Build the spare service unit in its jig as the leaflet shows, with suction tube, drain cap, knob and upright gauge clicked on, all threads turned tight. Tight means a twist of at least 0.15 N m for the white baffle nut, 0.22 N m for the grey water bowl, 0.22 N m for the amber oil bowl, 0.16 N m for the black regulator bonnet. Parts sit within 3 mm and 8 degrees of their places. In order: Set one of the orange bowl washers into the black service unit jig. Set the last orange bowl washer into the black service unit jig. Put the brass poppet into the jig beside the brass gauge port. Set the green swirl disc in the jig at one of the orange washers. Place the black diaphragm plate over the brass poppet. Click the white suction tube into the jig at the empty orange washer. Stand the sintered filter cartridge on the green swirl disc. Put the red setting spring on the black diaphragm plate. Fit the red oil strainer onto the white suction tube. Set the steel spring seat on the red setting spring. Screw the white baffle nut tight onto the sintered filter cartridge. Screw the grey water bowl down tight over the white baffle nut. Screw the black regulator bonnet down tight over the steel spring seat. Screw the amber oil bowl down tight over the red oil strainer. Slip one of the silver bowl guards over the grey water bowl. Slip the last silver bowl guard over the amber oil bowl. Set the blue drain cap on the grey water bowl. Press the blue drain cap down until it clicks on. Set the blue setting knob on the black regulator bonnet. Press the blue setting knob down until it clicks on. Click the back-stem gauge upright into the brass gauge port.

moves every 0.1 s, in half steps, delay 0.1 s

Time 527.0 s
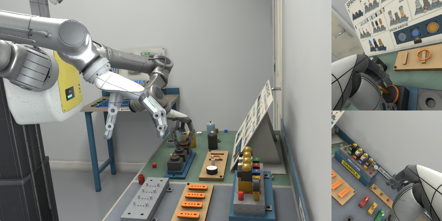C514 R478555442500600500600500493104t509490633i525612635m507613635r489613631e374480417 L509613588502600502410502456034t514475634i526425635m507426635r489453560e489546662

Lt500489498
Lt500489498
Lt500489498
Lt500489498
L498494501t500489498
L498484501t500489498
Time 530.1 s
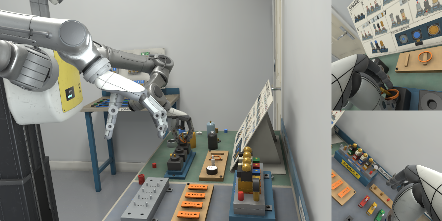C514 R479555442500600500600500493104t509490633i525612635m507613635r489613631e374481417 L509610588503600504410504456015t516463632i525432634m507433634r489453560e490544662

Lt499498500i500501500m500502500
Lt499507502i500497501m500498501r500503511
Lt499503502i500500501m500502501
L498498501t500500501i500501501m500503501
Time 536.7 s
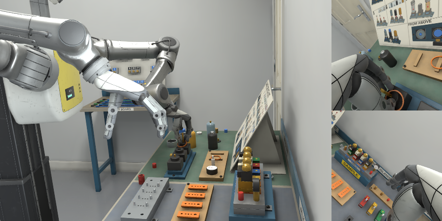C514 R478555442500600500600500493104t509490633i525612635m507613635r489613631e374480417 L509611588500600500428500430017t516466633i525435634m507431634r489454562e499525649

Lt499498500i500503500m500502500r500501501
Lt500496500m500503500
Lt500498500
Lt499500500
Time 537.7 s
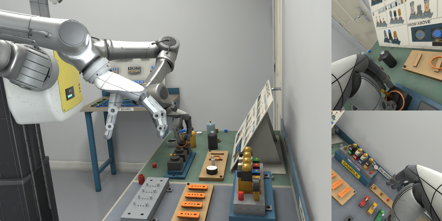C514 R478555442500600500600500493104t509490633i525612635m507613635r489613631e374480417 L509610588501600503423502437044t514479634i526420636m506419636r489456570e499524649

L497494497511536499500
L495494496511536499500
L494496498511536499500e505480489
Re505502497 L494498498511536499500
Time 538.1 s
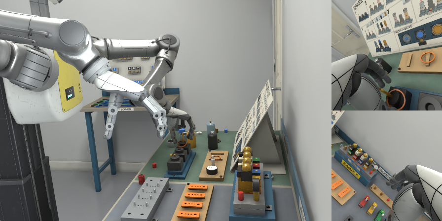C514 R478555442500600500600500493104t509490633i525612635m507613635r489613631e374481417 L509610587503599510410507457051t513483634i526416636m506416635r489457571e499521647

L494498498512536501500
L495496496512536501500
L494500498511536499500
L494498498511536499500
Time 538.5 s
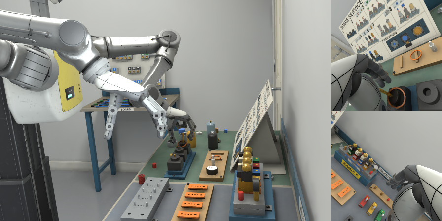C514 R478555442500600500600500493104t509490633i525612635m507613635r489613631e374480417 L508609586507598518402510483051t513483634i526416636m506416635r489457571e500517646

L494498498511536499500
L494498498511536499500e501482498
L494500498511536499500
L495500496510536501500
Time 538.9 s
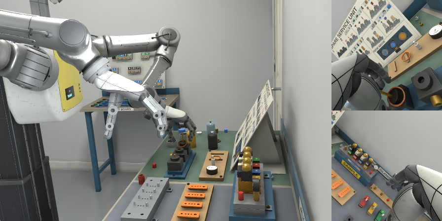C514 R478555442500600500600500493104t509490633i525612635m507613635r489613631e374480417 L507609586513596524401511511051t513483634i526416636m506416635r489457571e500514646

L494502498512534501500e495504517
L494502498511534499500e492516527
L494502500511536499500e490518535
L494500500511536499500e491512533
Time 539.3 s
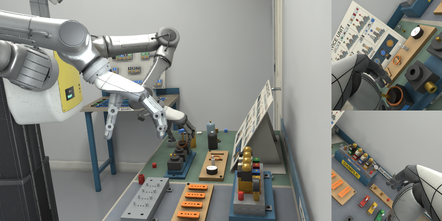C514 R478555442500600500600500493104t509490633i525612635m507613635r489613631e374480417 L507610585520594528408509537051t513483634i526416636m506416635r489457571e498516650

L492502498510536501500e488516534
L494502498510536501500e489506530
L494502498511536499500e489506526
L494500498511536499500e488506528
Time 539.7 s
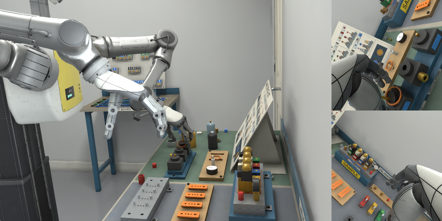C514 R478555442500600500600500493104t509490633i525612635m507613635r489613631e374480417 L506610585528591530421504561051t513483634i526416636m506416635r489457571e496518656

L494500498511536499500
L494502500510532501500
hold
L498500501500504500500
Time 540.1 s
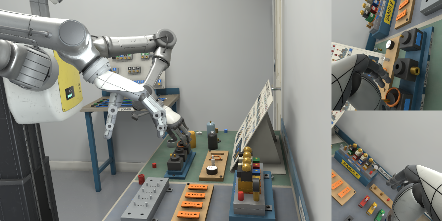C514 R478555442500600500600500493104t509490633i525612635m507613635r489613631e374480417 L506611584534589530435500576051t513483634i526416636m506416635r489457571e495516659

hold
L499498504500500500500
hold
hold
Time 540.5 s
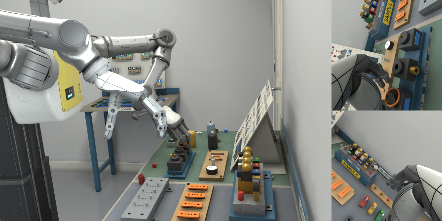C514 R478555442500600500600500493104t509490633i525612635m507613635r489613631e374480417 L506611584534589529435500576051t513483634i526416636m506416635r489457571e495516659

L499500502497486497500
L500500500495472496500
L500502500495466496500
L500502500493466496500e509530474
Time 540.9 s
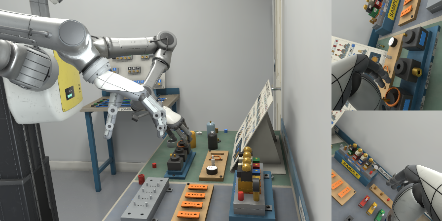C514 R478555442500600500600500493104t509490633i525612635m507613635r489613631e374480417 L506611584531590532424503565051t513483634i526416636m506416635r489457571e496521657

L500502500493466494500
L501502502495466495500
L501500502495468495500
L501502502495468495500e506528479
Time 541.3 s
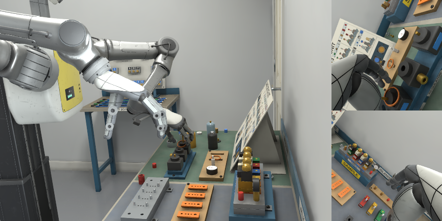C514 R478555442500600500600500493104t509490633i525612635m507613635r489613631e374480417 L506611584525590535411508544051t513483634i526416636m506416635r489457571e497528653

L499504502495474496500
L501504502497482497500
L501506504
L500508506
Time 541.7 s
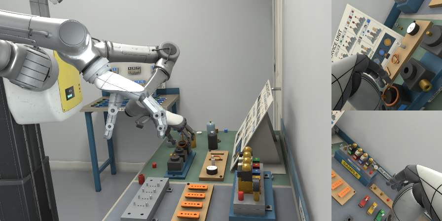C514 R478555442500600500600500493104t509490633i525612635m507613635r489613631e374480417 L507613584522591536405511531051t513483634i526416636m506416635r489457571e498532650

hold
hold
hold
Lt501496500i500502500m500502500
Lt501493500i500506500m500505500
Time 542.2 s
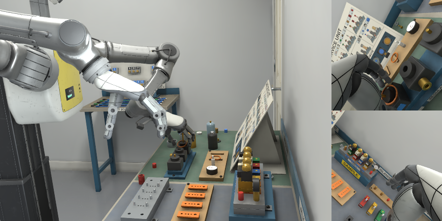C514 R478555442500600500600500493104t509490633i525612635m507613635r489613631e374480417 L507614585522591536406511531050t513482634i526416636m506416635r489457571e497532650

hold
Lt501495500i500506500m500505500
Lt501496500i500506500m500505500
Lt501496500i500502500m500505500
